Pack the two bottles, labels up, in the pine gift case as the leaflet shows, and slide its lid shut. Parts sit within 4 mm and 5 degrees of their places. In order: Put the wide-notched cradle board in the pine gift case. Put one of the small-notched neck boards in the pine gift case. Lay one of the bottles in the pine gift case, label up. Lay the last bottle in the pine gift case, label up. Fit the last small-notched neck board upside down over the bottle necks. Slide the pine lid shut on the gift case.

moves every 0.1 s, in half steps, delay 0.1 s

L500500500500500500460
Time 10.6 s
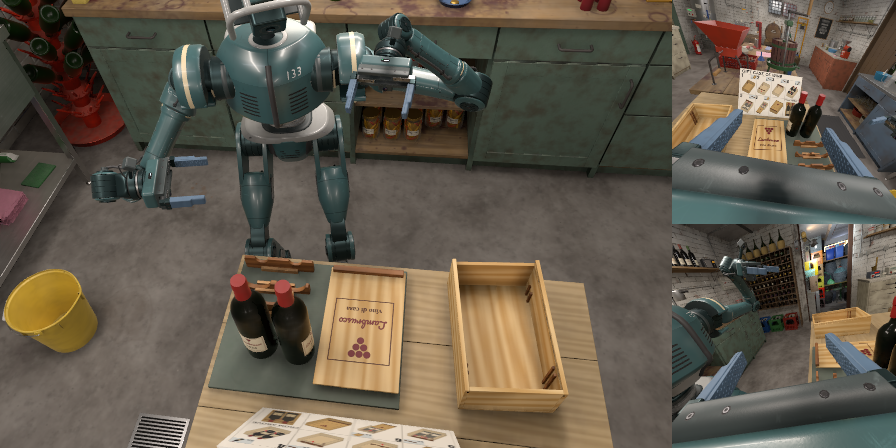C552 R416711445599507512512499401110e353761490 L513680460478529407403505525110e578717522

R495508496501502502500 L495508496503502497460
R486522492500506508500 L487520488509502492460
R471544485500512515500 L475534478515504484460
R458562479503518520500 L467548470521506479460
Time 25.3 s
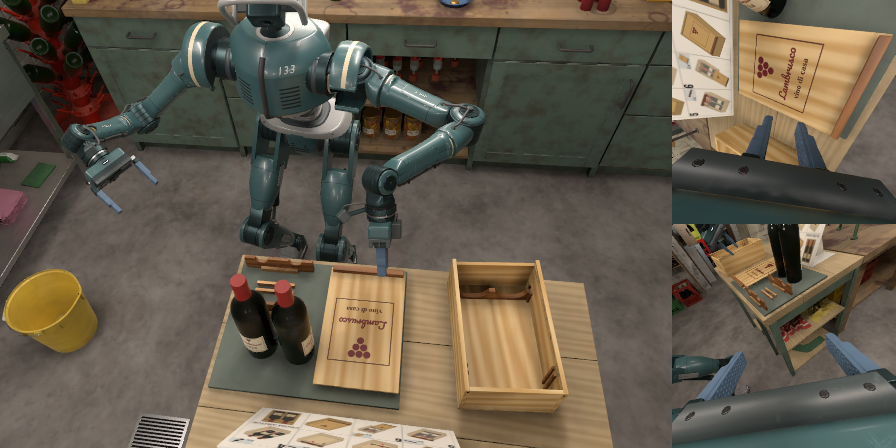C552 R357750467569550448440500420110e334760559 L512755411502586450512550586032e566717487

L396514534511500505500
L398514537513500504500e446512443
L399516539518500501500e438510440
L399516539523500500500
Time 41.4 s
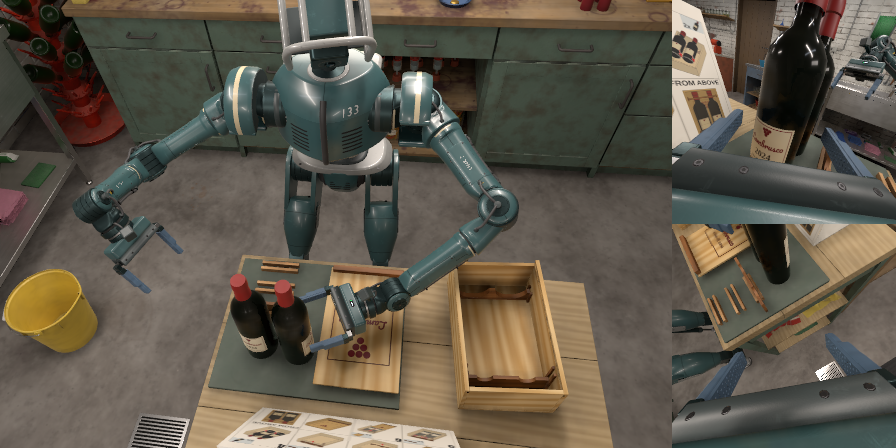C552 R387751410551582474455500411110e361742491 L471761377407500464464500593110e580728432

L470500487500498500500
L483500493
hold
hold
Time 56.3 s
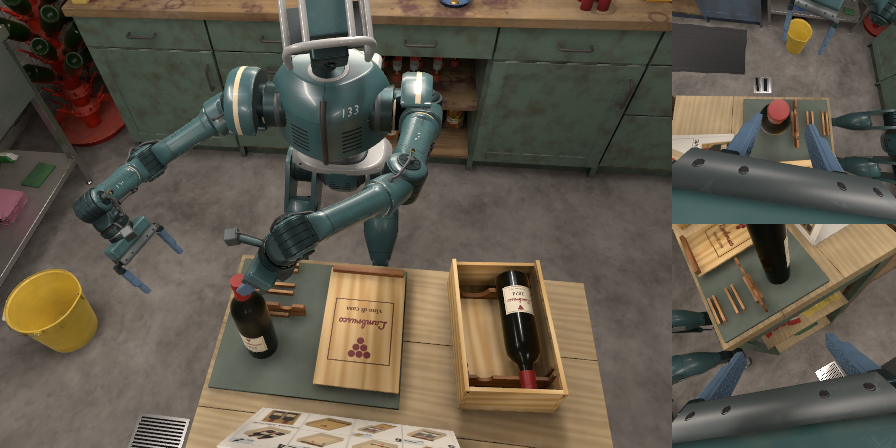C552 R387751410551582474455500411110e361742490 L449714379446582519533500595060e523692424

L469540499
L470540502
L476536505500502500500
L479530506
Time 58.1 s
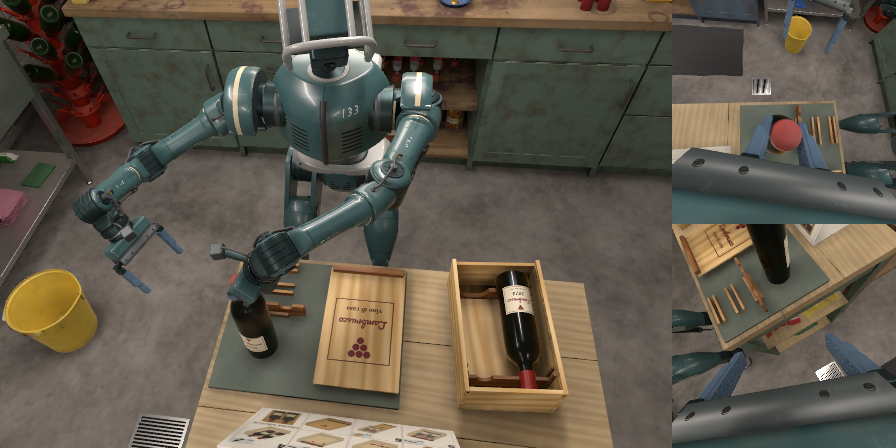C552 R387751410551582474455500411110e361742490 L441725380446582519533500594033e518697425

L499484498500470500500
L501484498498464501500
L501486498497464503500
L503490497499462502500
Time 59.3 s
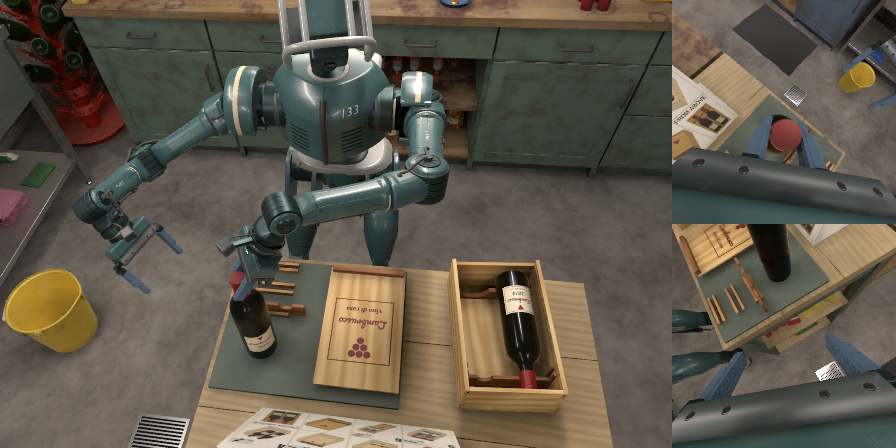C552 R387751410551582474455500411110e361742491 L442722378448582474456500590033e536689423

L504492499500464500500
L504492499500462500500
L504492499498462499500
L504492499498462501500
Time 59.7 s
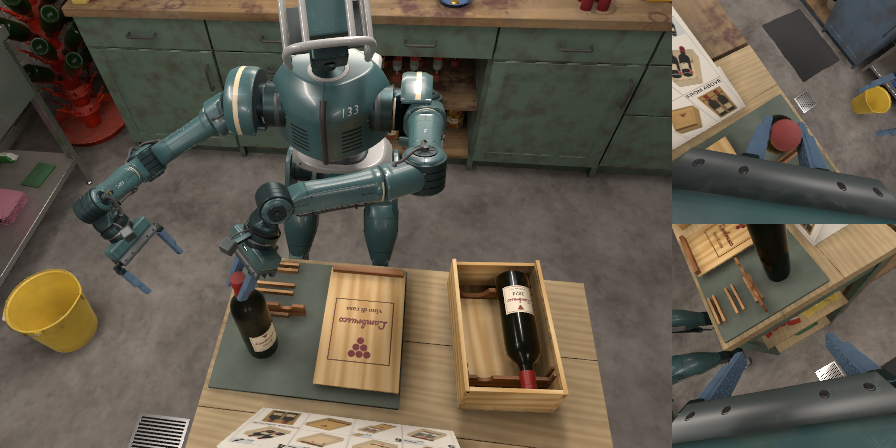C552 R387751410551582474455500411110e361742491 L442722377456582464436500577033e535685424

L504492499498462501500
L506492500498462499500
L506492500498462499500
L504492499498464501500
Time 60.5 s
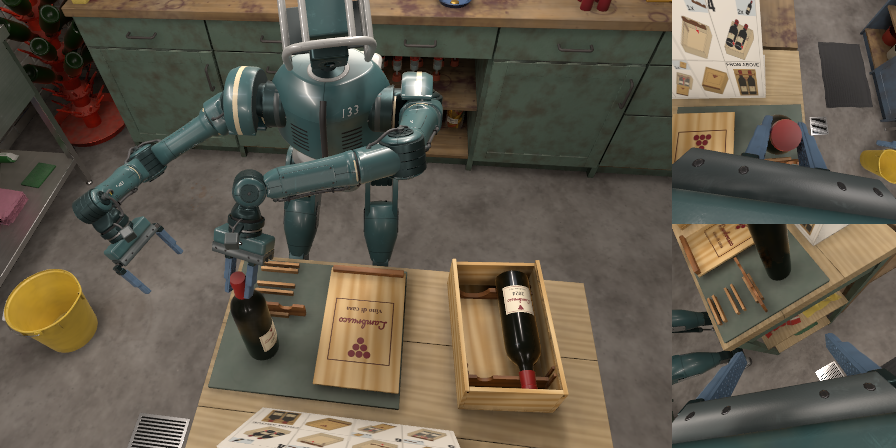C552 R387751410551582474455500411110e361742491 L443723376482582446405500532033e524679429

L504496501498468501500
L504502501498476499500
L503504503498486499500
hold
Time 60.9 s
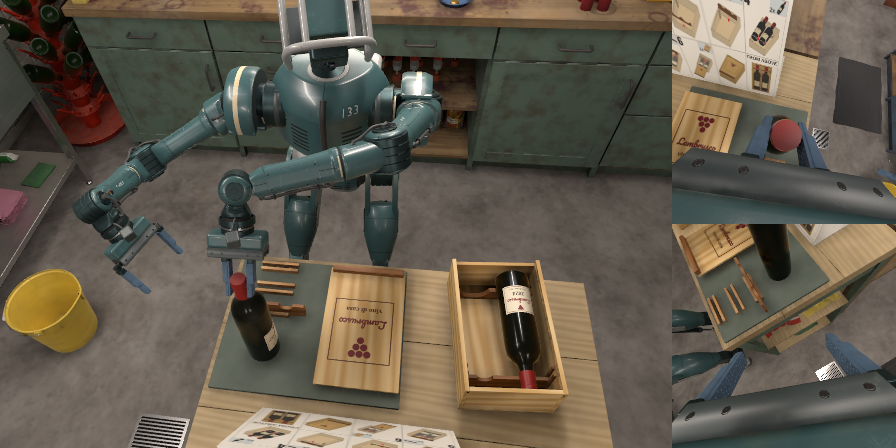C552 R387751410551582474455500411110e361742491 L444724376495582443400500509033e517678431

L501498504500498500500
L499498502
hold
L499504502500500500522
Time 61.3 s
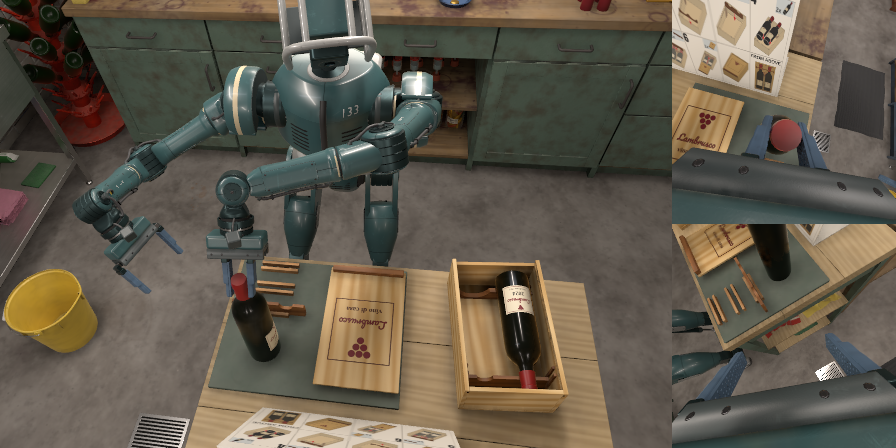C552 R387751410551582474455500411110e361742491 L444724376497582442400500506033e516678431

hold
hold
hold
hold
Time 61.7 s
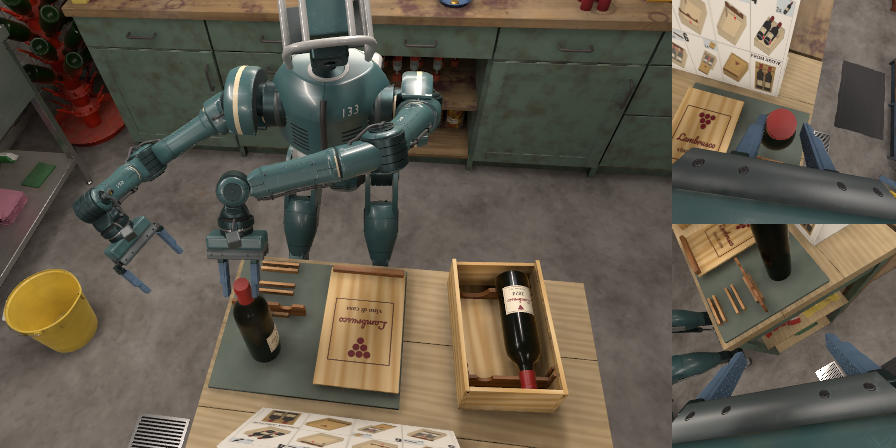C552 R387751410551582474455500411110e361742491 L444724376497582442400500506055e516679431

hold
hold
hold
L501484511
L503464524
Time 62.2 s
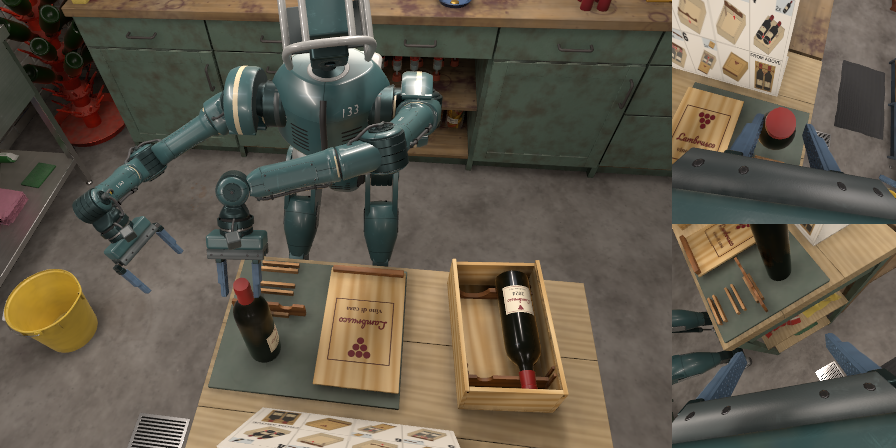C552 R387751410551582474455500411110e361742491 L444724377497582442400500506055e516678432

L505440541499502502500e514458517
L509432546499504504500e526452518
L519452535497514510500
L528478519495524517500
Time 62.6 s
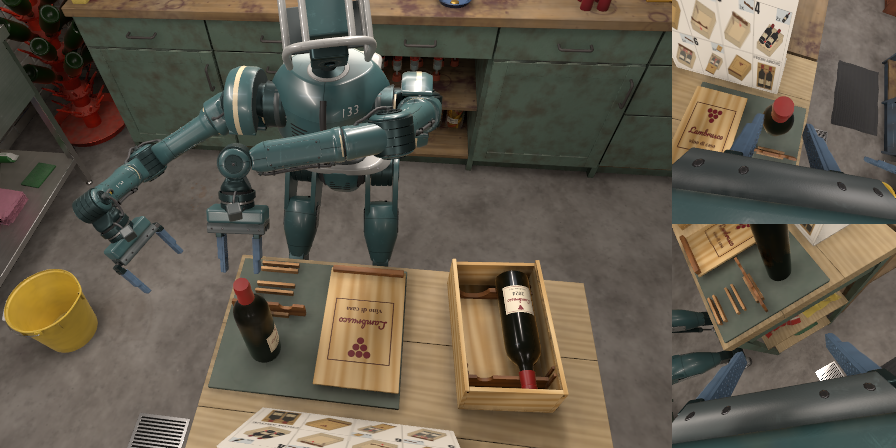C552 R387751410552582474455500411110e361742491 L446712386491581442401497511055e523670434

L534498506496530522500
L531508501495530524500
L530512498493530523500
L530514496493530523500
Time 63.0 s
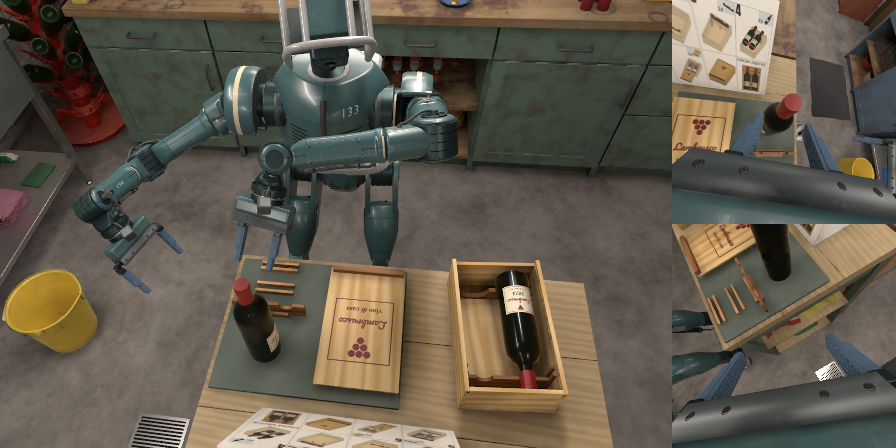C552 R387751410552582474455500411110e361742491 L453712386466574442407482532055e545672429

L530514496491530522500
L528518496489528522540
L525524493489528524540
L524528490487526523540
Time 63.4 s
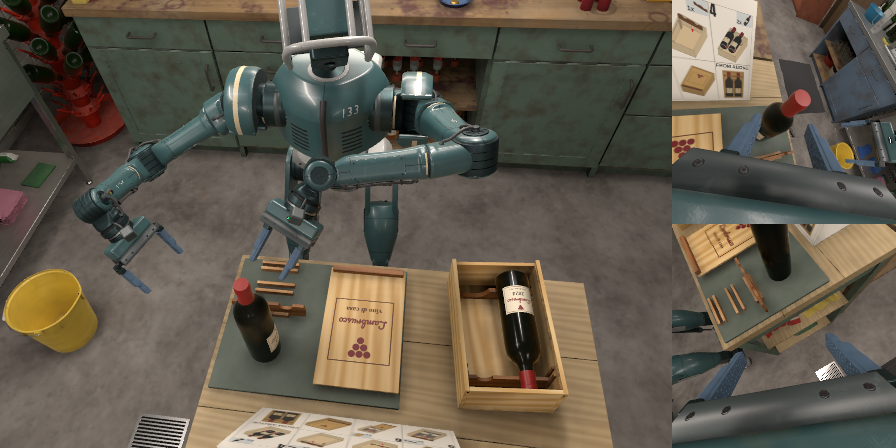C552 R387751410551582474455500411110e361742491 L458715386445563446418472550065e559679428

L521532485485526523540
L517534484483524524532
L515540484480522525500
L511544482478522525500
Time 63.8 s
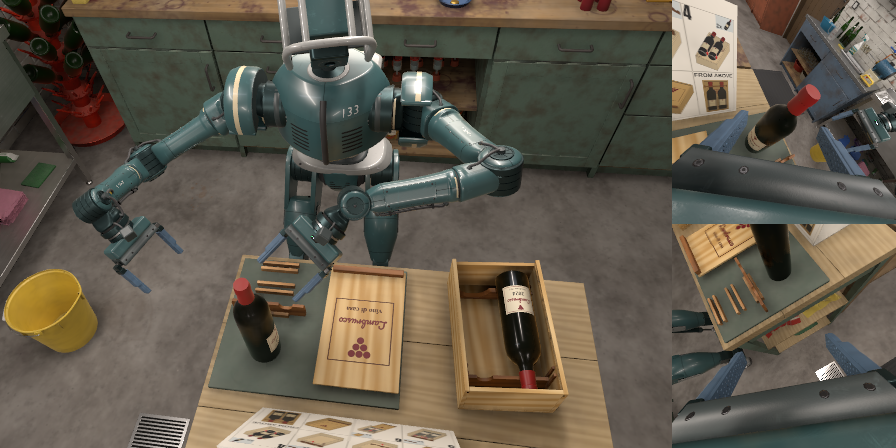C552 R387751410551582474455500411110e361742491 L463722383426546450434466567101e574693428

L507546483479522523500
L503548484480524519500
L497550489480526517500
L493550490480528517500
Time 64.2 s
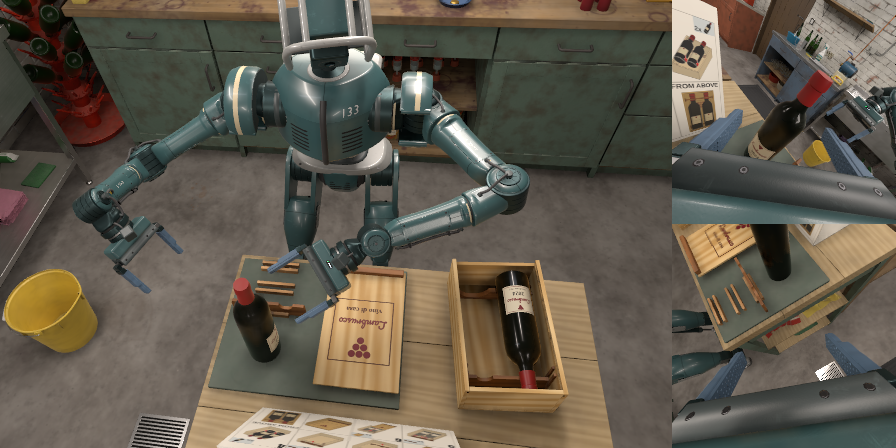C552 R387751410551582474455500411110e361742491 L465733379413526458452470582110e580708429

Re499500502 L490550493481530515500e480518490
L490548493482530513500e471516485
L488548497482530511500e463516483
L486548498482530511500e452512480
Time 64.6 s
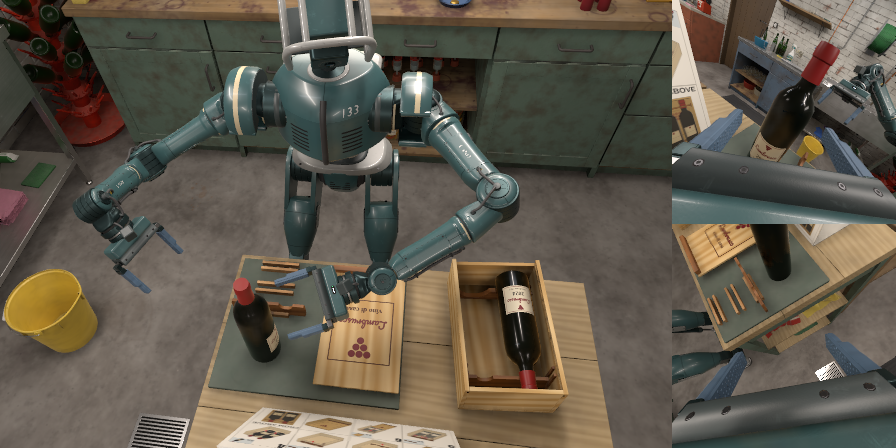C552 R387751410551582474455500411110e361742491 L462745377403510478476480595110e574714427

L485548500483532510500
L484546499483532510500
L484546499483532508500
L485544500484530506500
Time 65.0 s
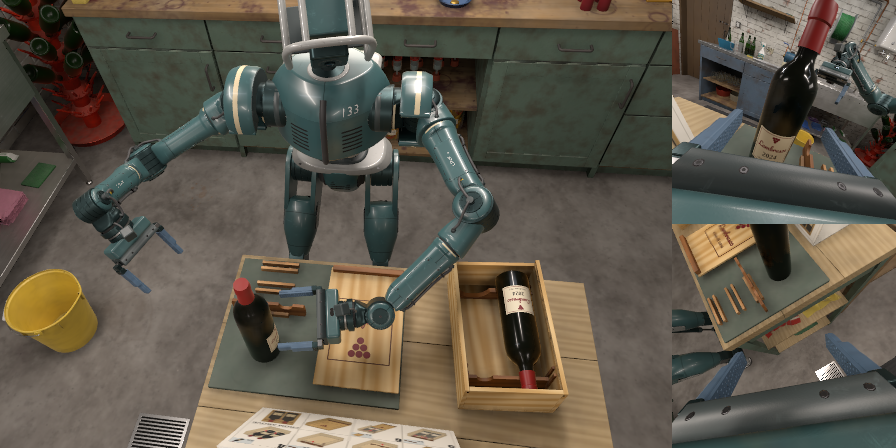C552 R387751410551582474455500411110e361742491 L459755377400502500500492600110e561719422

L487536500486524504500
L492524500491516504500
L496510501495508503500
hold
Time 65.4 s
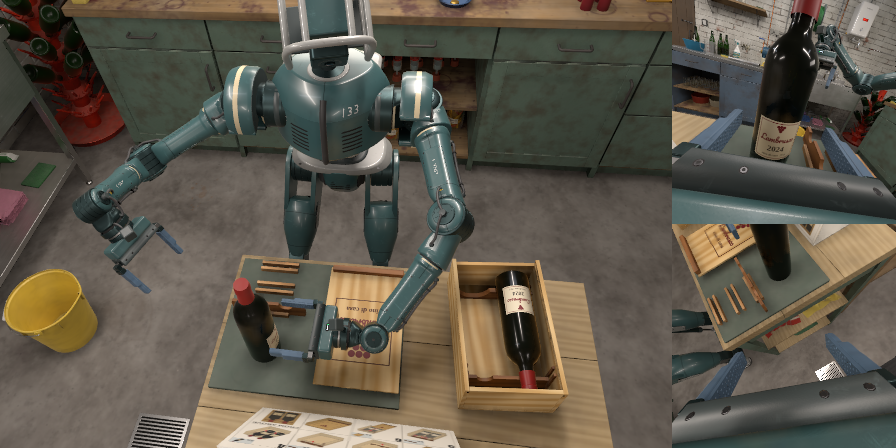C552 R387751410551582474455500411110e361742491 L458761377401500514514500599110e551724421

L500500500
hold
L499500498
L488498497
L474496495500498500500
L466496494
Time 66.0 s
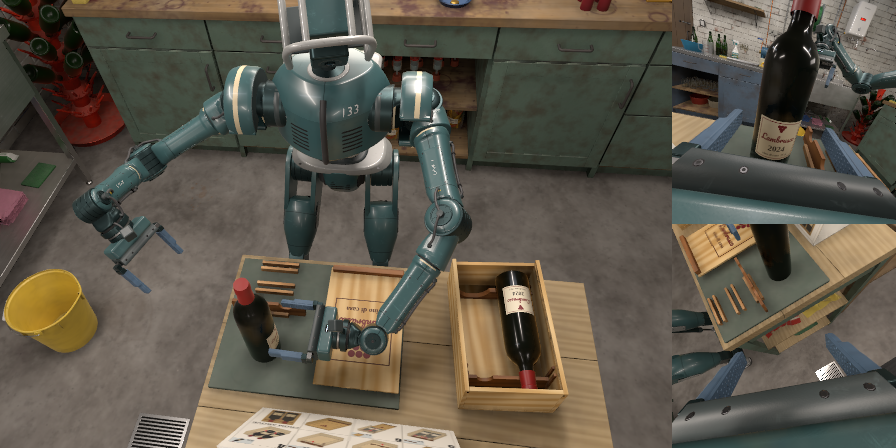C552 R387751410551582474455500411110e361742491 L457761377401500513513500599110e550724421

L463498498
L466500501
L474500503
L487500502
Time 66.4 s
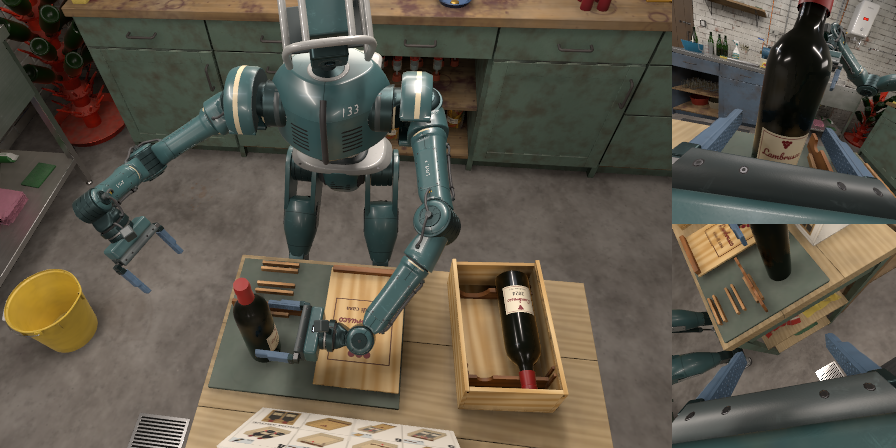C552 R387751410551582474455500411110e361742491 L449760376401500513513500599110e544725421

hold
L498500499
L500500500499500502460
L500500500499500502460
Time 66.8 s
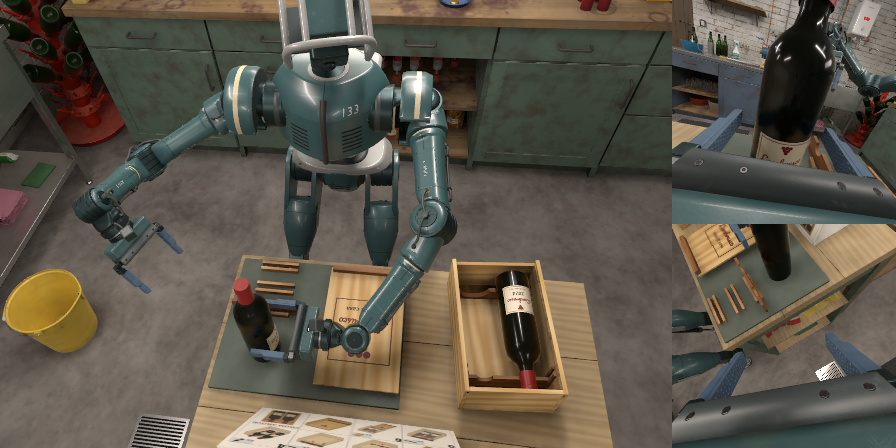C552 R387751410551582474455500411110e361742491 L447760377401500513513500599110e543726421

L500500500500500500460
L500500500500500500460
L500500500500500500460
L500500500500500500460
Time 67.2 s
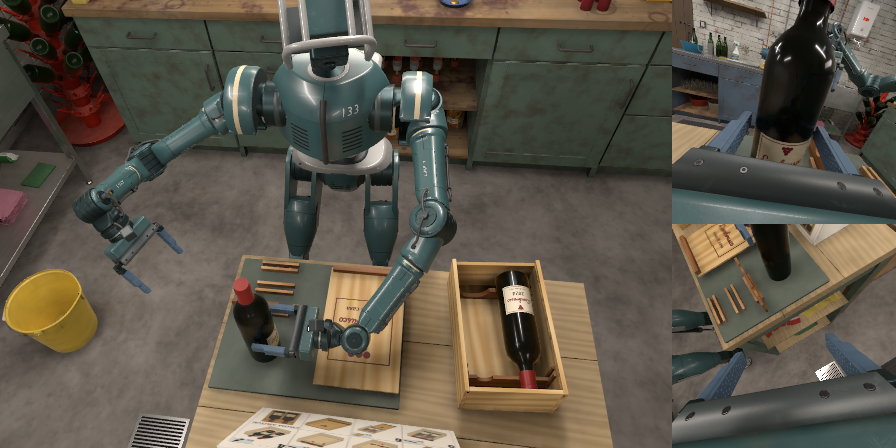C552 R387751410551582474455500411110e361742491 L447760377401499513513500599081e543726421

L501500498500500500490
L501500498500500500490
L501500498500500500490
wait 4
L501484498
L502468499500498500500
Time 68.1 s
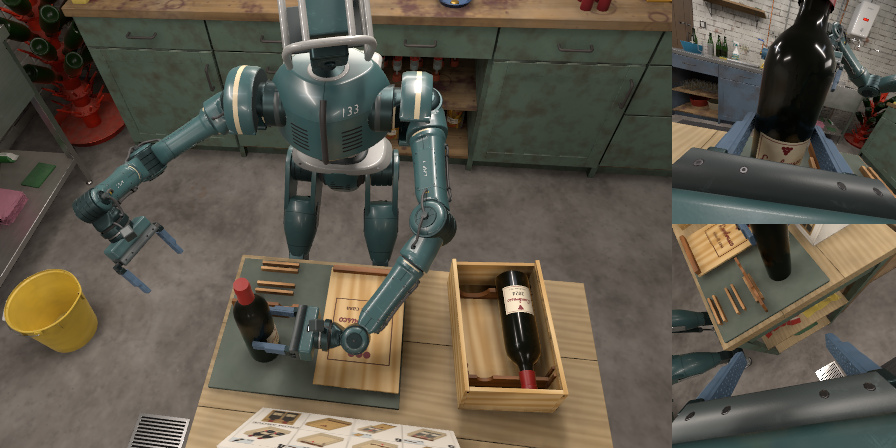C552 R387751410551582474455500411110e361742491 L447760377401500513513500599076e543726421

L508446500502494501500
L516432503503490503500
L531440501505482504500
L544454500508476502500
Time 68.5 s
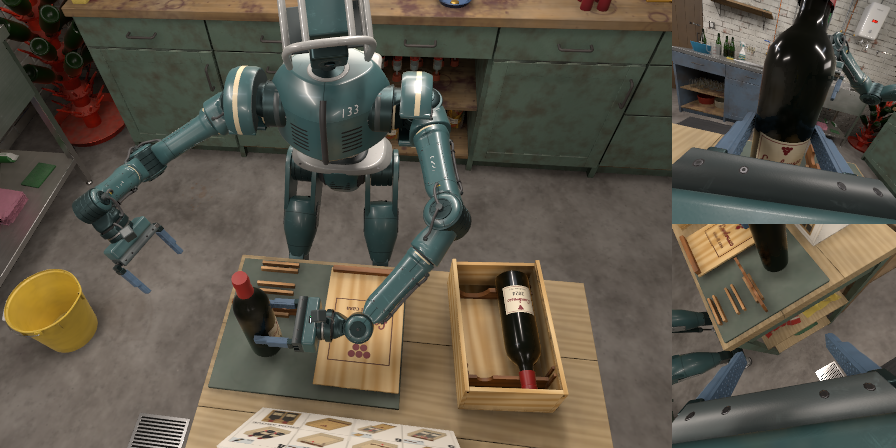C552 R387751410551582474455500411110e361742491 L451750376400501504504497600076e554717421

L553468503510470501500
L555474504510466501500
L557478504510466501500
L560478503510466501500
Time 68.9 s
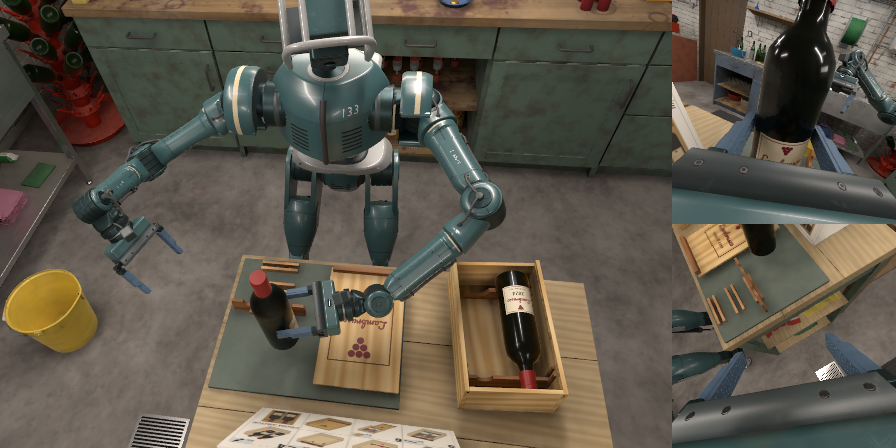C552 R387751410552582474455500411110e361742491 L463746376402504479479489597076e573716426

L565478505512466501500
L567474505513468500500
L574472505516470496500
L577470506516470494500
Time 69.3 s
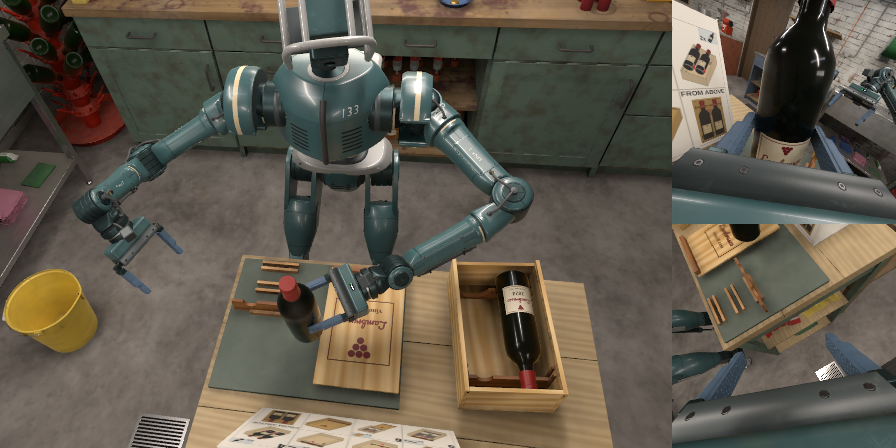C552 R387751410551582474455500411110e361742491 L477743377411512457455480587076e590725437

L586470504517470492500
L589470503517472490500
L589468503520474489500
L588470505520476489500
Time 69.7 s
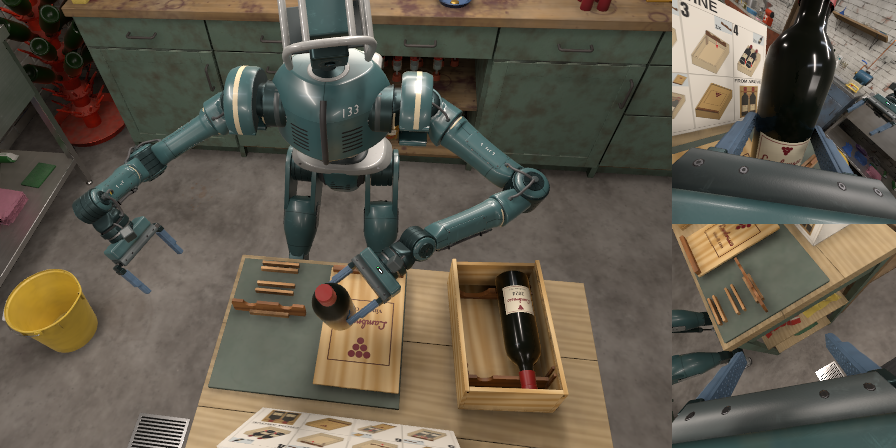C552 R387751410551582474455500411110e361742491 L496740379424530443436473572076e601727449

L591470504522478488500
L593470504523480486500
L592470506523482484500
L590474505523482484500
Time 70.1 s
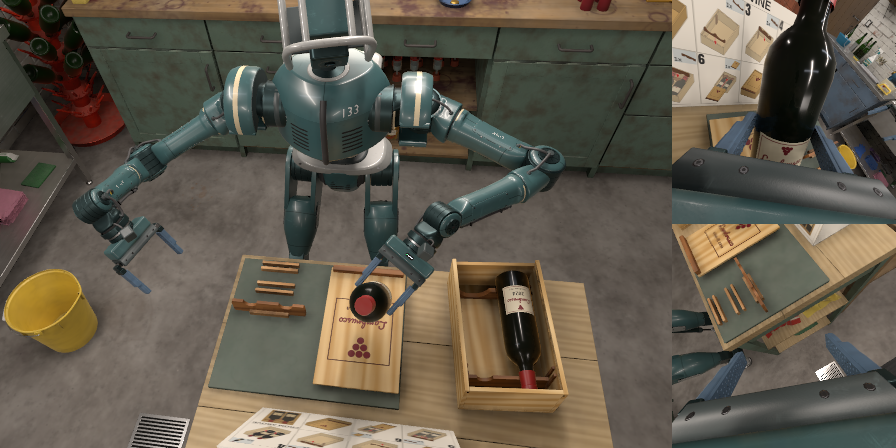C552 R387751410551582474455500411110e361742491 L516736381437550441423470556076e609718457

L588478505525482484500
L588482505525482484500
L584486506525484484500
L583490508527484485500
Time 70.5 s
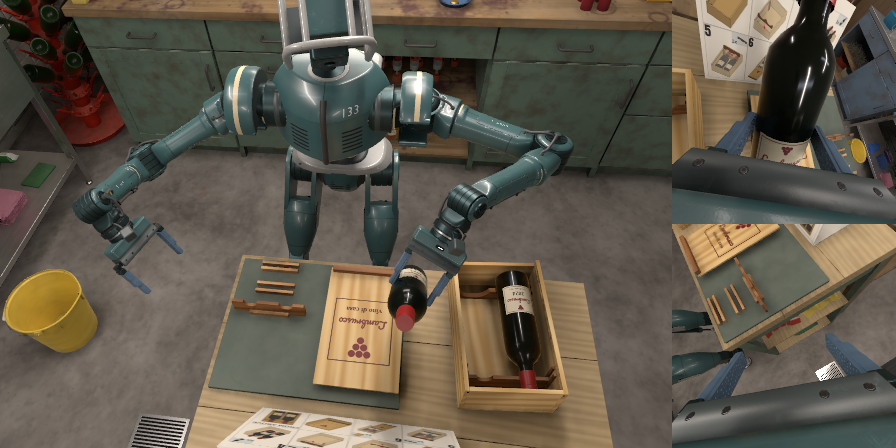C552 R387751410551582474455500411110e361742491 L534734383452570447413470540076e612713462

L579496507527484485500
L577500506527486485500
L575504507529488486500
L571508508529488486500
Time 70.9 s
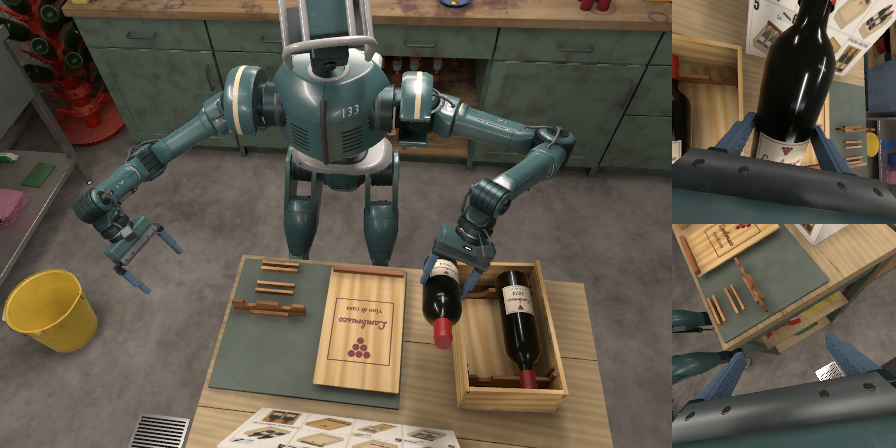C552 R387751410551582474455500411110e361742491 L548736386464584460407473527076e612712463

L569514508530488484500
L564518508529488486500
L560520507531490486500
L556522508531492486500
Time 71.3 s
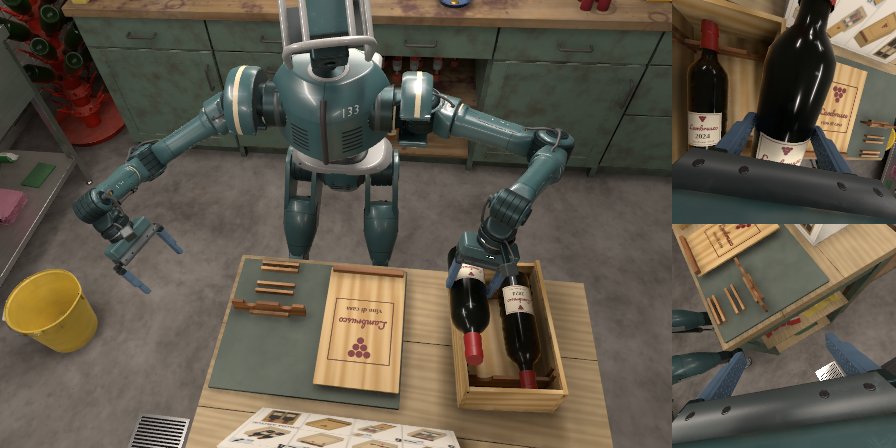C552 R387751410551582474455500411110e361742491 L564742389478596483403480513076e611711460

L548520508526492489500
L537516509519494491500
L527510506514496494500
L518504503510498495500
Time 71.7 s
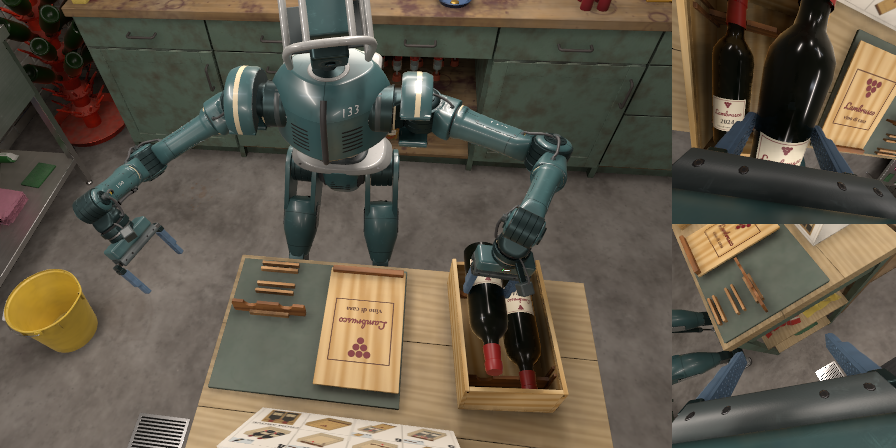C552 R387751410551582474455500411110e361742491 L573747390485599498401485506076e609712457

L508498502505498497500
hold
L499492502
L500492500500500500500
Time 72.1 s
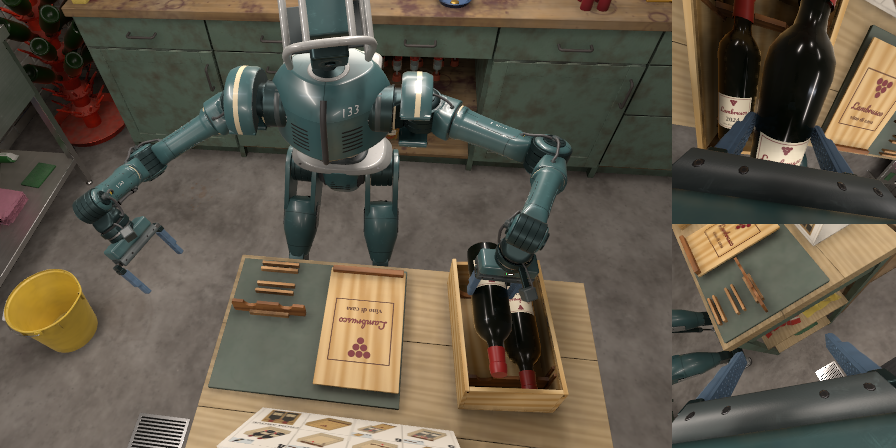C552 R387751410551582474455500411110e361742491 L574748391486599501401486505076e609712456

hold
hold
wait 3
L499490504
hold
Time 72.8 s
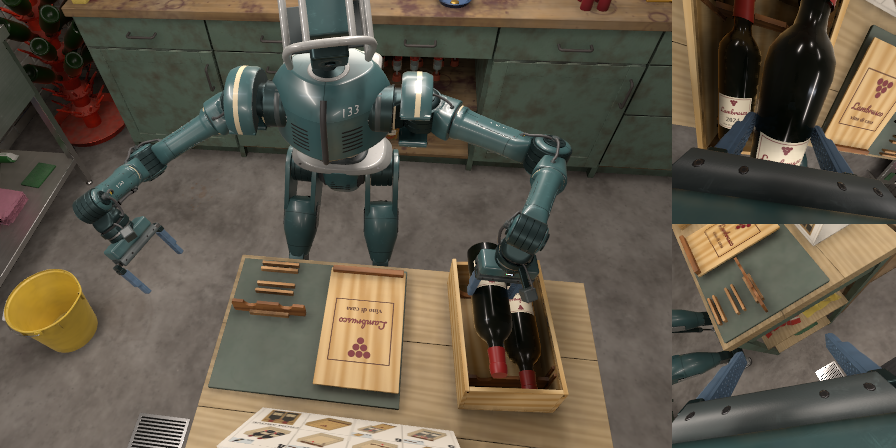C552 R387751410551582474455500411110e361742491 L574748391486599501401486505076e608712456

hold
hold
L498506499499498502500
L498522499501498504500
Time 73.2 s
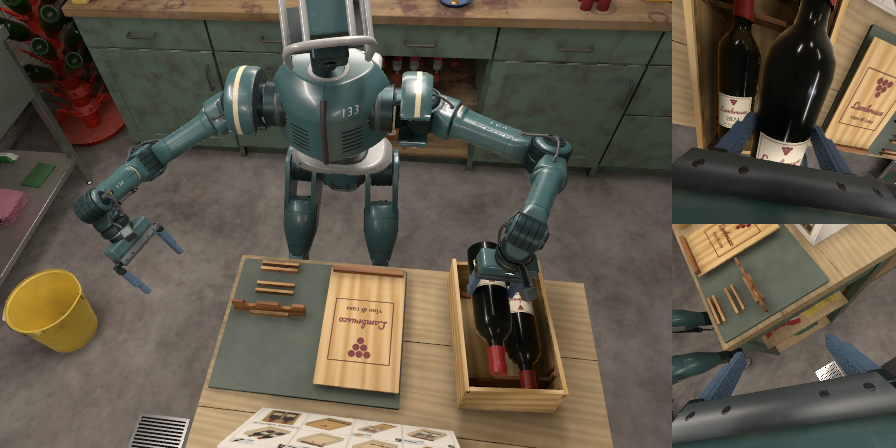C552 R387751410551582474455500411110e361742491 L574749391486599500401486504076e609712457

L498538501501498504500
L498548501e505508510
L497554503499498502500e505508510
L498554501e503508505
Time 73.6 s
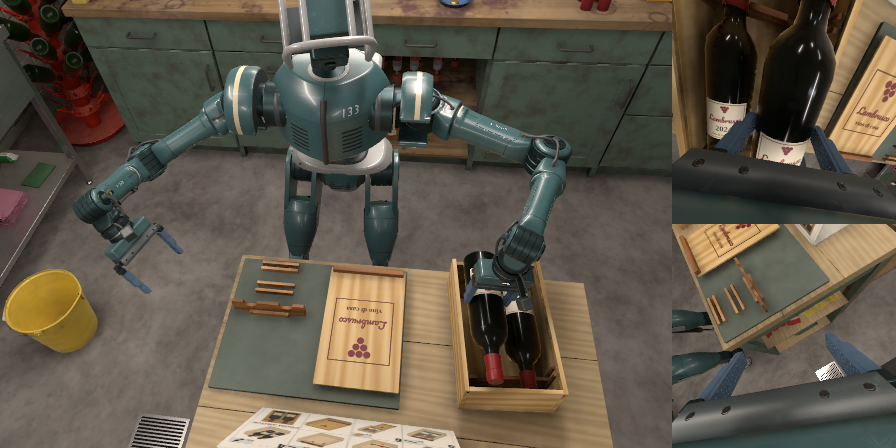C552 R387751410551582474455500411110e361742491 L573760391484599500401484503076e610715458

L498550501
L496544501
L496534501
L496526501
